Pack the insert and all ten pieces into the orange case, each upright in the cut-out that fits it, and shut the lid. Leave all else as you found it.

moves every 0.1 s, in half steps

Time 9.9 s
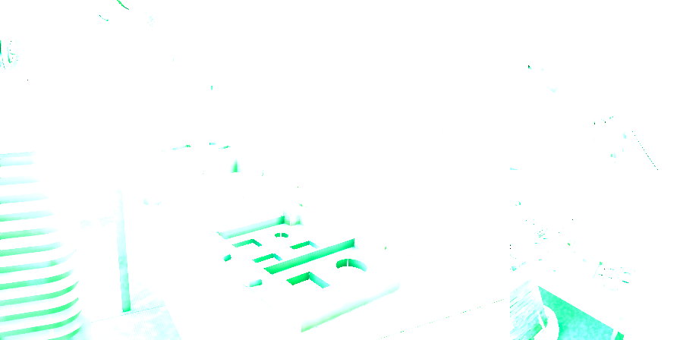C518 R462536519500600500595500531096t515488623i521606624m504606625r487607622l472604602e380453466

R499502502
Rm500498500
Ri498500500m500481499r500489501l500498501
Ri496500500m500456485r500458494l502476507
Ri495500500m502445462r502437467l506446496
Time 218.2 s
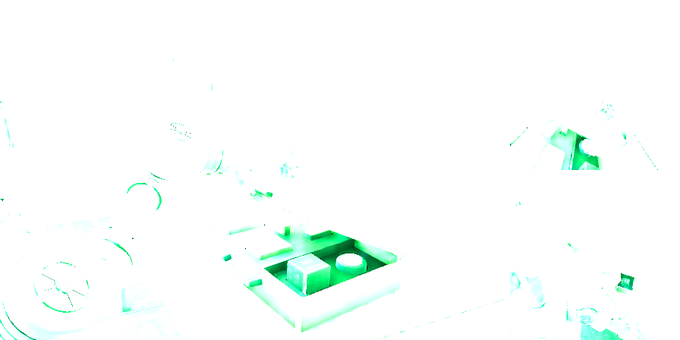C518 R506576455550581532567441544051t515513625i521579626m504580626r488580622l473582609e444575354

R467586480t500502499
R476580488t500503499
R483570492
R488560495
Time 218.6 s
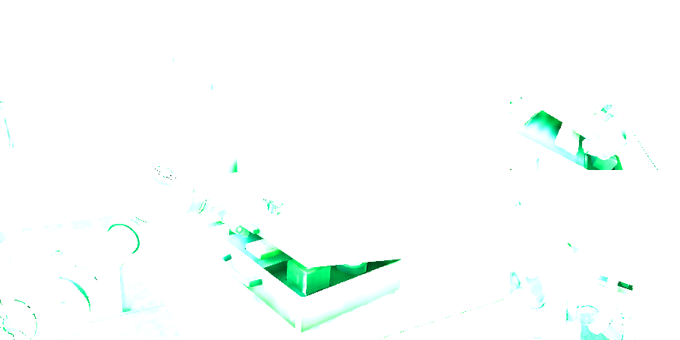C518 R501592452549581532568441544050t515514624i521579626m504580626r488580622l473582609e430583353

R491548496
R493538498t501501500
R493534498
R488526495
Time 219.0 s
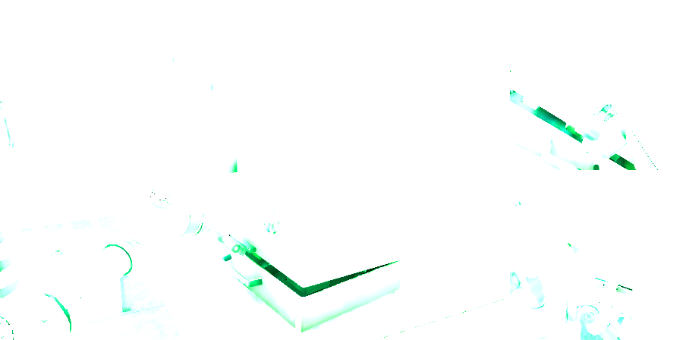C518 R500600451549581532567441544050t515514624i521579626m504580626r488580622l473582609e423587353

R478520488
R475516486
R485518490t500500501m500497499
R495520497t500499500m500495499
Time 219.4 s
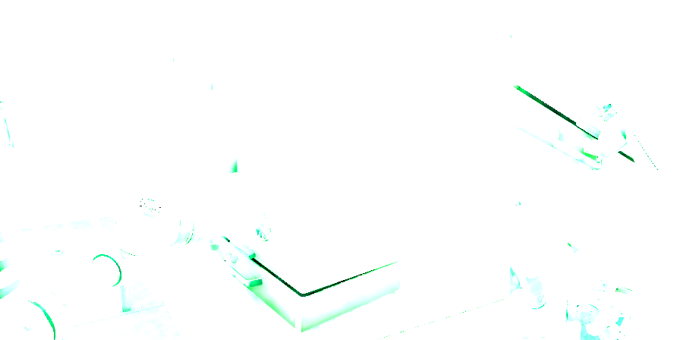C518 R496603449550580533567440544053t515515624i521582626m504584626r488580622l473582609e420586351

R500524500i499497499m500493499
R500522500i499495499m500492499
Ri500497500
hold
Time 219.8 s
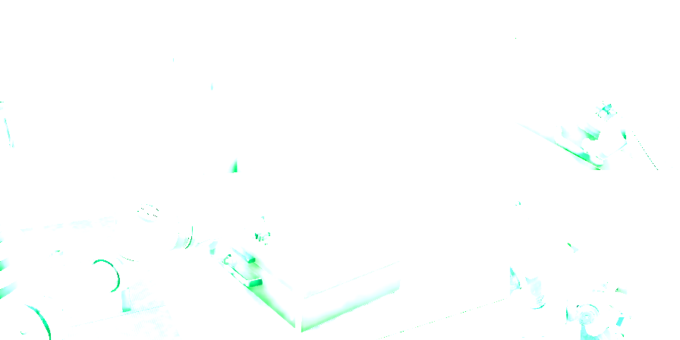C518 R496604449550580533567440544052t515514624i521580625m503582625r488580622l473582609e419587351

hold
R493482496501500498500t500492500i500506500m501502500r500508500l500507500
R483454490506500490500i500508500m501503501
R470430483511500480500m501506501
R464430477518502474500i500503500m500504500l500502500
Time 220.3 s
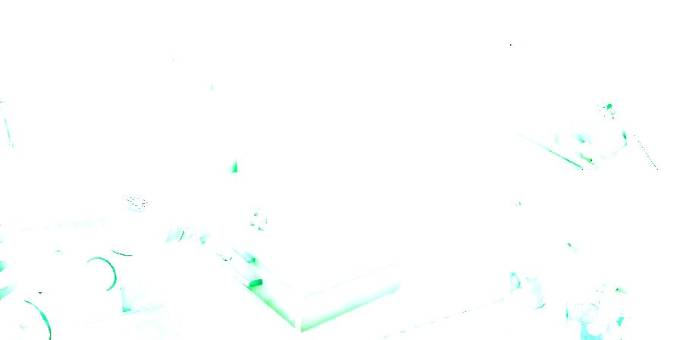C518 R493596447556575536562434541064t515507624i521587626m504585626r487587622l472589609e423580344

R460436478520500469500
R461442480520500469500i500499500
R461444480519500472500
R461444480516500475500
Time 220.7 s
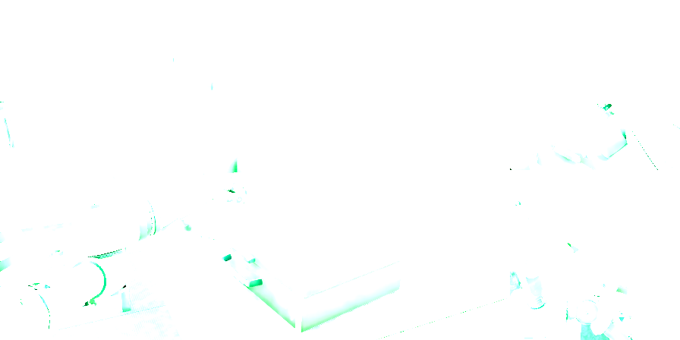C518 R486583442569557545547418531066t515506624i521587626m504587625r488588622l472590609e431564335

R466452483510500483500
R475464486506500490500
R486480494
hold
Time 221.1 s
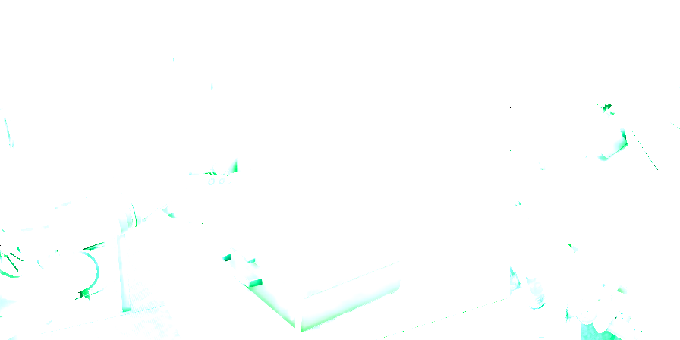C518 R481575439573548548540412527066t515506624i521587625m504587625r488588622l472590609e440552333

hold
hold
hold
hold
R500504506
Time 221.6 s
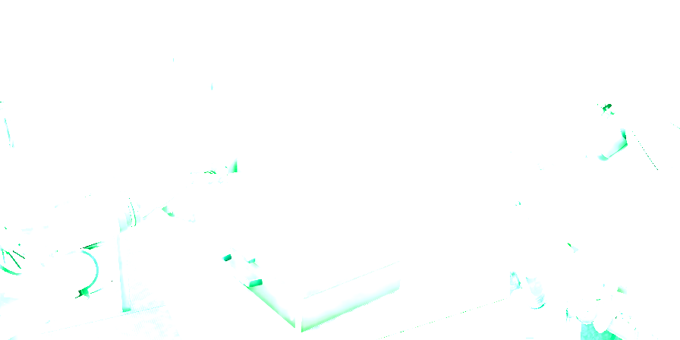C518 R481575439574548547540412527066t515506624i521587625m504587625r488588622l472590609e439552333

R500506508
hold
hold
R499502502
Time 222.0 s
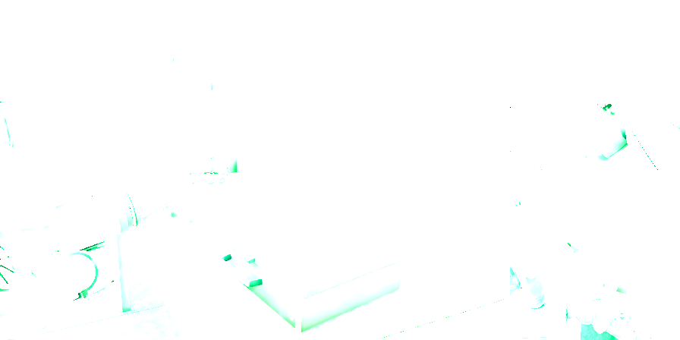C518 R481575439574548547540412527066t515506624i521587625m504587625r488588622l472590609e437555333

hold
hold
hold
hold
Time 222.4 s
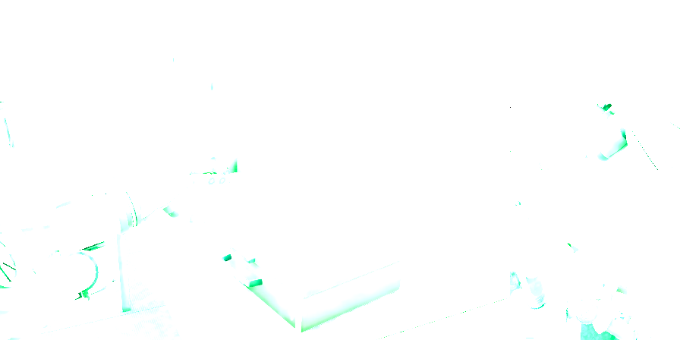C518 R481575439574548547540412527066t515506624i521587625m504587625r488588622l472590609e437555333

hold
hold
hold
hold
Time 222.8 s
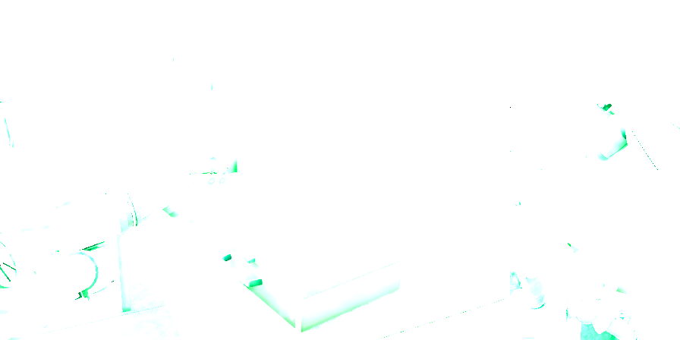C518 R481575439574548547540412527066t515506624i521587625m504587625r488588622l472590609e437555333

hold
hold
hold
hold
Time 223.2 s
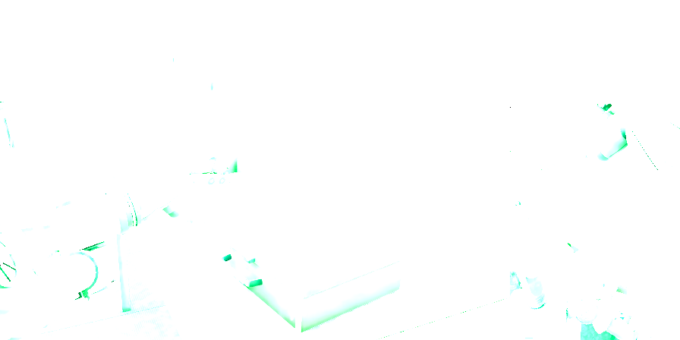C518 R481575439574548547540412527066t515506624i521587625m504587625r488588622l472590609e437555333

done
